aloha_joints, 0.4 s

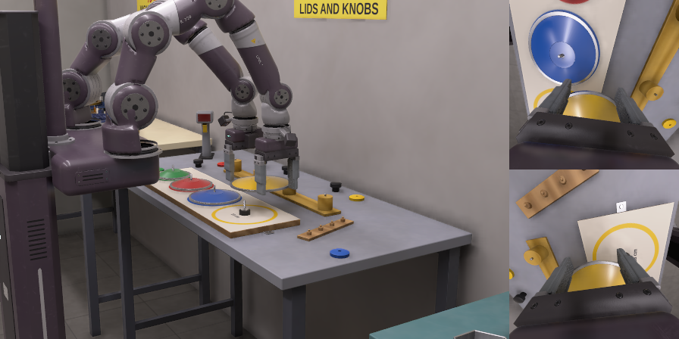R joints 12 15 35 102 -1 27 -100, 399 -266 85, 1 -1 -100, -100 2 -1, 81. L joints -41 36 23 79 -1 42 -50, 403 -107 82, 0 1 -100, 100 -3 0, 81. Torso joints 623. Base. Camera -480 -1583 512, 51 83 -24, 85 -53 -1
[-0.718, 0.627, 0.404, 1.385, -0.018, 0.730, -0.866, 0.86, 0.216, 0.266, 0.618, 1.777, -0.026, 0.465, -1.739, 0.86, 0.623, 0.000, 0.000, 0.000]

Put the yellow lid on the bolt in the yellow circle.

[-0.881, 0.590, 0.458, 1.457, 0.004, 0.630, -0.723, 0.85, 0.381, 0.173, 0.707, 1.936, -0.014, 0.323, -1.905, 0.85, 0.623, 0.000, 0.000, 0.000]
